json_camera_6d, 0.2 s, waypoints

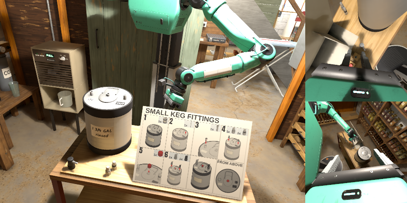R -158 -608 916, 42 89 -17, -46 4 -89, 110. L 51 70 913, -43 87 22, -23 -34 91, 30. Base. Camera 687, 8 -87 -49
{"right": {"position": [-0.158, -0.608, 0.916], "rotation": [0.787, -0.448, -0.425, -0.455, 0.044, -0.889], "gripper": 0.110}, "left": {"position": [0.051, 0.070, 0.913], "rotation": [-0.872, -0.347, -0.344, -0.226, -0.338, 0.914], "gripper": 0.030}, "base": [0.000, 0.000, 0.000]}

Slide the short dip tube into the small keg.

{"right": {"position": [-0.158, -0.608, 0.915], "rotation": [0.787, -0.448, -0.424, -0.455, 0.043, -0.889], "gripper": 0.110}, "left": {"position": [0.078, 0.110, 0.933], "rotation": [-0.831, -0.377, -0.410, -0.227, -0.444, 0.867], "gripper": 0.031}, "base": [0.000, 0.000, 0.000]}
